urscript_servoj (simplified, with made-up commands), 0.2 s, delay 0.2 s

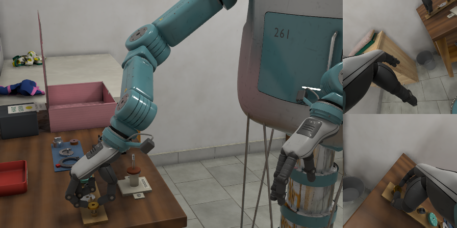R joints 54 27 -77 78 18 -66 89, 558 -179 828, 3 6 -100, 92 -40 0, 9, tips 18 29 107, 18 62 109, 6 44 63. L joints -4 25 -47 140 -19 -92 49, 280 119 899, 0 0 -100, -100 0 0, 96, tips 15 12 123, 21 -106 124, 4 -106 125. Torso joints 382. Camera 952 517 1306, -62 -71 -33, -75 66 0
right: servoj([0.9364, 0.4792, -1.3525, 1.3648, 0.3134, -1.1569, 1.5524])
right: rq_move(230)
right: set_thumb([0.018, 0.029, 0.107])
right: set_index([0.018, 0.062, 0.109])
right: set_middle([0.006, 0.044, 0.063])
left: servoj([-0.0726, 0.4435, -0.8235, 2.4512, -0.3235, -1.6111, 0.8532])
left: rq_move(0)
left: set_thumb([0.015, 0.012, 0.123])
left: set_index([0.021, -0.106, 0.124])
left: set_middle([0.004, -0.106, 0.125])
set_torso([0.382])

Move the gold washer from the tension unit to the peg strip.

right: servoj([0.9255, 0.4694, -1.3544, 1.3426, 0.3017, -1.1401, 1.5573])
right: rq_move(255)
right: set_thumb([0.017, 0.034, 0.104])
right: set_index([0.019, 0.055, 0.105])
